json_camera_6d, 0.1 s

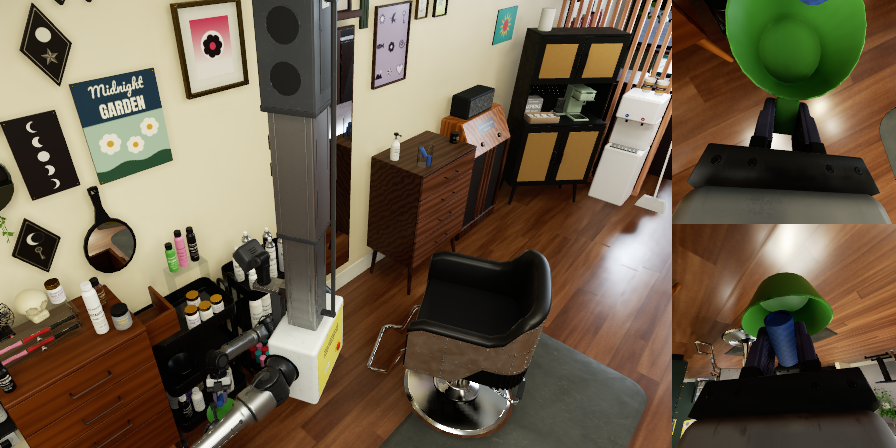R -479 728 1903, 6 99 15, 99 -8 13, 27. L -455 832 1835, -12 39 91, 98 -10 17, 23. Base. Camera 2163, 1 -84 -55
{"right": {"position": [-0.479, 0.728, 1.903], "rotation": [-0.137, -0.138, 0.981, 0.989, -0.081, 0.127], "gripper": 0.027}, "left": {"position": [-0.455, 0.832, 1.835], "rotation": [-0.156, -0.915, 0.371, 0.981, -0.100, 0.166], "gripper": 0.023}, "base": [0.000, 0.000, 0.000]}

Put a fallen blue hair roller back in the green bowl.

{"right": {"position": [-0.475, 0.740, 1.905], "rotation": [-0.058, -0.143, 0.988, 0.998, -0.027, 0.055], "gripper": 0.025}, "left": {"position": [-0.455, 0.832, 1.835], "rotation": [-0.156, -0.916, 0.370, 0.981, -0.100, 0.166], "gripper": 0.000}, "base": [0.000, 0.000, 0.000]}
